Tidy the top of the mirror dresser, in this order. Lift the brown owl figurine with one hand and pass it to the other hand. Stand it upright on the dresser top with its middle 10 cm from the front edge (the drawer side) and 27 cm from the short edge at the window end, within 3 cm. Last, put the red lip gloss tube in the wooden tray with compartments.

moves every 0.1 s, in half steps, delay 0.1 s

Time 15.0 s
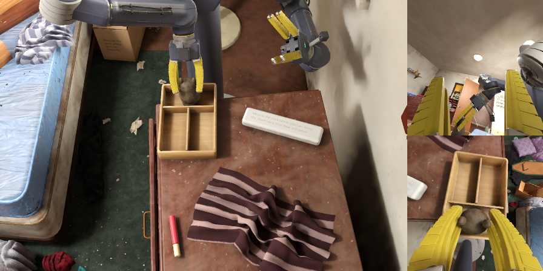C559 R470815479501584445400500498053e394728491 L537779499439425473496470595110e563837599

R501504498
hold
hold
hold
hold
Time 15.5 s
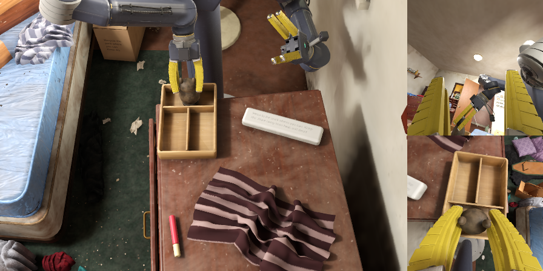C559 R470815479501584446400500498052e394728491 L537779499439425473496470595110e563837599

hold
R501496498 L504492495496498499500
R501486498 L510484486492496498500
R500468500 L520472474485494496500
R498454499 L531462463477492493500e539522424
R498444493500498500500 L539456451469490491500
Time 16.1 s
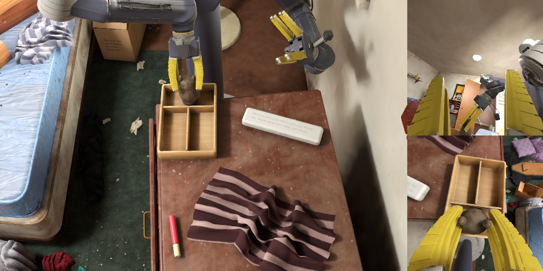C559 R470810479501584445400500498054e394725491 L540775495438425478492478597110e565840593

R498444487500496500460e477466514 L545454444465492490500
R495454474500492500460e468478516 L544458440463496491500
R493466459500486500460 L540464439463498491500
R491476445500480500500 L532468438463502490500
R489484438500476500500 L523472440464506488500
